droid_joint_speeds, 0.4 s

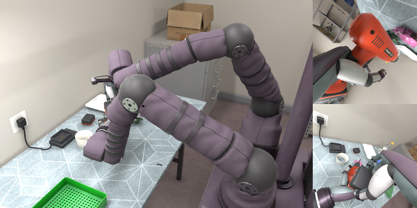R joints -71 54 -51 93 -17 48 84, 620 2 963, 0 0 -100, 75 -67 0, 39, tips 16 5 140, 14 81 140, 7 37 65, -9 37 58, -23 35 52. L joints -4 55 -8 107 -81 -76 -89, 682 -49 899, 75 -64 18, 62 77 17, 1, tips 60 -25 133, 21 -52 141, 5 -29 99, -8 -26 96, -25 -35 107. Torso joints 450. Camera 85 770 1505, 35 -79 -50, -91 -42 2

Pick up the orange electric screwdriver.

[0.00, 0.00, 0.00, 0.00, 0.00, 0.00, 0.00, 0.79, -0.002, -0.002, 0.001, 0.000, 0.000, 0.000, 0.000, 0.000, 0.000, 0.000, 0.000, 0.000, 0.000, 0.000, 0.000, 0.00, 0.00, 0.00, 0.00, 0.00, 0.00, 0.00, 0.98, 0.006, 0.007, 0.002, 0.000, 0.000, 0.000, 0.000, 0.002, 0.017, 0.000, 0.000, 0.018, 0.004, 0.020, -0.001, 0.000]
